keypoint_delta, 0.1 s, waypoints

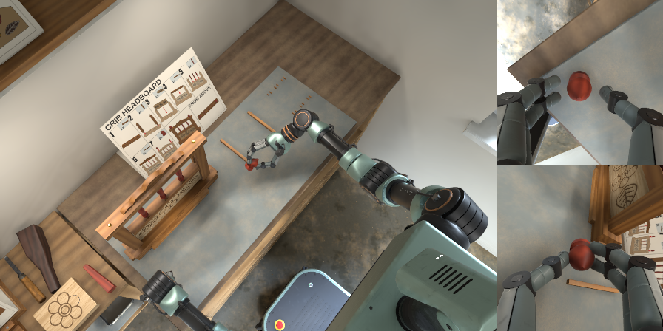R 22 1303 518, -71 58 -40, -70 -57 42, 22, tips 0 -20 144, 12 19 146, -12 19 146. L -239 1362 85, 0 100 0, -24 0 97, 48, tips 0 33 146, 12 -32 147, -12 -32 147. Base. Camera 1415, 0 93 36, 100 0 0

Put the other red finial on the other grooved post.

R499500500491492506511508494t500521491i500481493m500481493 L501505499500499496497500507t500495500i500505500m500505500 B500500499
